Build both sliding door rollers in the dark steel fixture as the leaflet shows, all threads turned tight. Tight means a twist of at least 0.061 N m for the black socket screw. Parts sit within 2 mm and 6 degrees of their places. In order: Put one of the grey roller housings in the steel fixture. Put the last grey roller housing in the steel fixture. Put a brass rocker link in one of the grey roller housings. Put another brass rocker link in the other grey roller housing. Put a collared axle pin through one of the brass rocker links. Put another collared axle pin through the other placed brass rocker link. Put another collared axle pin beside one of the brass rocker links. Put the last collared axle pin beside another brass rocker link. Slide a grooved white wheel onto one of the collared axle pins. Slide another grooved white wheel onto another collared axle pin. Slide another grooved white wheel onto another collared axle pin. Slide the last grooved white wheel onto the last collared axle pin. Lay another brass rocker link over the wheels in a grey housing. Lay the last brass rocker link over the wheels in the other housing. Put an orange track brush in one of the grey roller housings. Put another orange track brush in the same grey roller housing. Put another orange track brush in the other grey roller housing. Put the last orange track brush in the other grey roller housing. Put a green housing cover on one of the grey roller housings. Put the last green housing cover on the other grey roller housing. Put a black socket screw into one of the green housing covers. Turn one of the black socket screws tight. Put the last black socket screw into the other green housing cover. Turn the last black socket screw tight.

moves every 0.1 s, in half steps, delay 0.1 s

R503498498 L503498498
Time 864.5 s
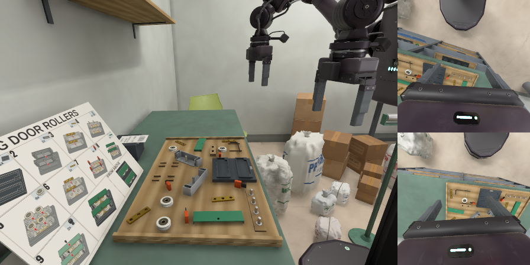C522 R554532449500600500515500401110e615446492 L578541366500600500515500401110e630429322

hold
R501496502
R501494506499500503500
R501494509498500504500 L502500499
R500492514496502505500
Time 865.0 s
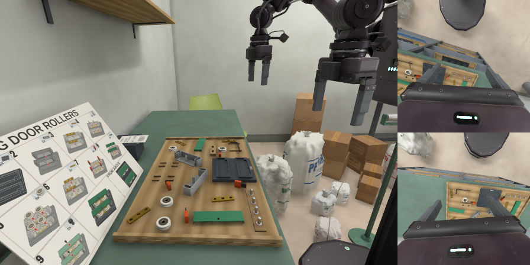C522 R554532450499600499515499401110e616446492 L578541366500600500515500401110e631429322

R498488520496502505500e516502511
R499488522494500506500e522502512
R499488524493500507500e525508517
R500488526493500507500
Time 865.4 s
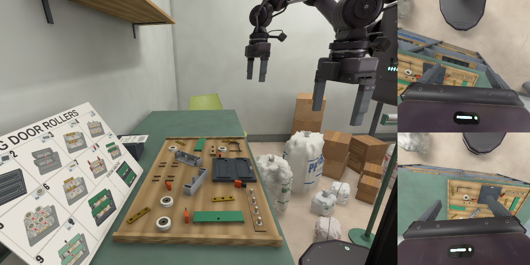C522 R553530455495600495514496401110e620448496 L578541366500600500515500401110e630429322

R501488528491500508500
R501488528489500509500e530520526
R501490528489498509500e531520523
R501494525487496510500e530528526
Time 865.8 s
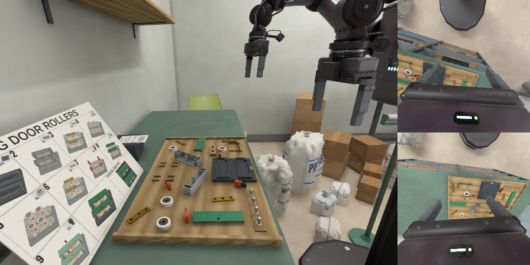C522 R552527462489598487515489402110e628452502 L578541366500600500515500401110e630429322

R501496521486496511500
R501498516486494511500
R502502511486490511500
R499504503484488512500
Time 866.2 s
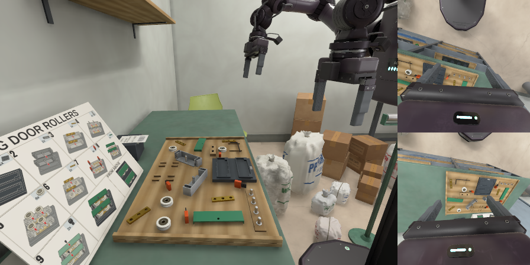C522 R552527466482595475521479405110e635461509 L578541366500600500515500401110e630429322

R498508497482486513500
R498512489484484512500e508554521
R500520486486484511500e500560519
R501530483489482509500e494560518
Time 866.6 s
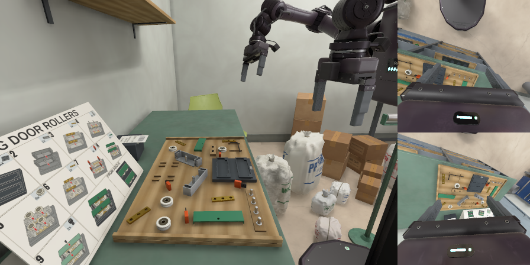C522 R551530465477589460534469411110e639473515 L578541366500600500515500401110e630429322

R502538477491478508500e485558514
R504544472493476507500e481558512
R504546465494472506500e471552506
R504544457497470507500e461552501
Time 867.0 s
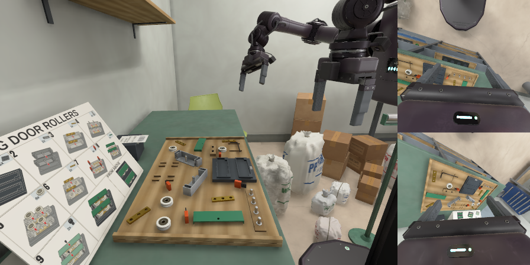C522 R551539460480584450551466421110e637486518 L578541366500600500515500401110e630429322

R504540450498468508500e458548500
R506538445499464510500
R507536444503462508500
R508534445505462508500e446524489 Le497500502
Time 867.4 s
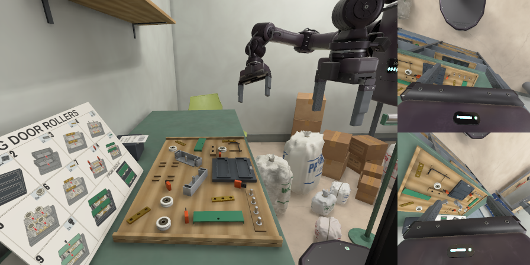C522 R551548449489583445572469438110e629495518 L578541366500600500515500401110e630429322

R507530446507462512500e449514487
R509528447511458514500e443506484
R510526456514458510500e443498481 Le497502502
R510524468514460510500e451490481
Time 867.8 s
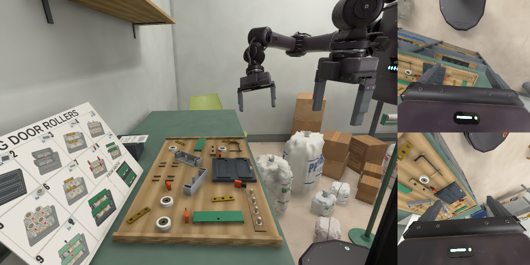C522 R553555438498586448590478461110e617499515 L578541366500600500515500401110e630429322

R506518475516462511500e450484480
R507516484518464510500e454476479
R505516492518466510500e460472478
R503512501519468512500e466470476
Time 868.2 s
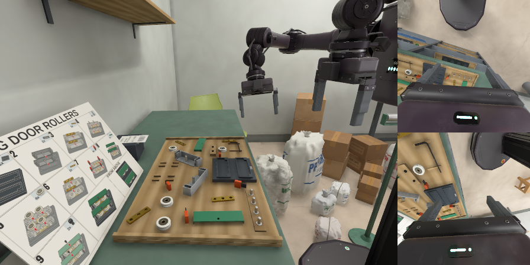C522 R554560434505592460599489488110e607495511 L578541366500600500515500401110e630429322

R501510506521470511500e470466479
R498506513520472509500e473468479
R497504518520476509500e477466479
R497502521520478509500e480468479
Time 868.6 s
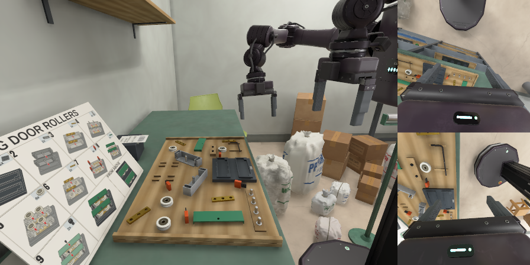C522 R553562436505597475600497510110e601488506 L578541366500600500515500401110e631429322

R496500524519480507500e483470480 L503500498
R494498525518484506500e487468482
R494496525517486504500e491468485
R495494522515488505500e492474486
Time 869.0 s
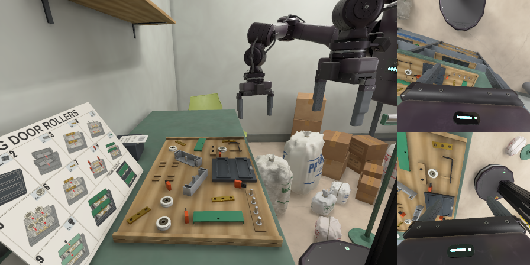C522 R551563442503599490597500524110e598481503 L578541366500600500515500401110e630429322

R497494518512490504500e493482488
R498494515509492504500e495482489
R498496513508494502500
R500496507
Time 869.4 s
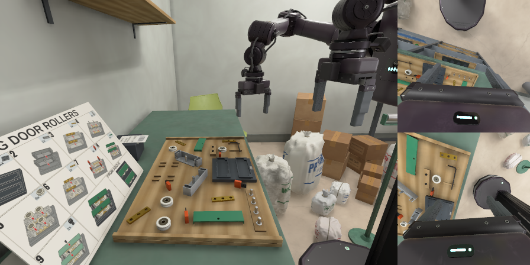C522 R550562446500600498595500531110e598476501 L578541366500600500515500401110e630429322

R502496503503498501500
hold
hold
hold
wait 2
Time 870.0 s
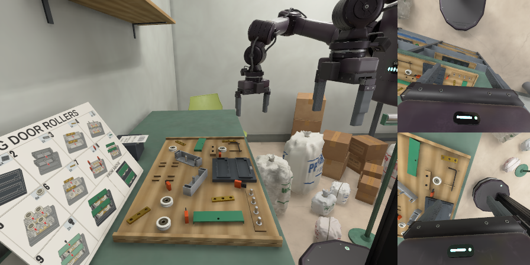C522 R550561447500600500595500532110e598476500 L578541366500600500515500401110e631429322

R504498495
hold
hold
hold
B502500499
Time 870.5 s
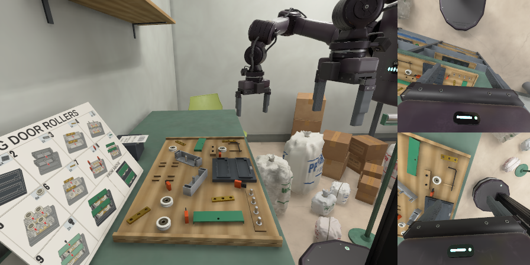C522 R550561447500600500595500532110e597476500 L578541366500600500515500401110e631429322

B508498495
R502498499 B517496488
B526494481
B535492476
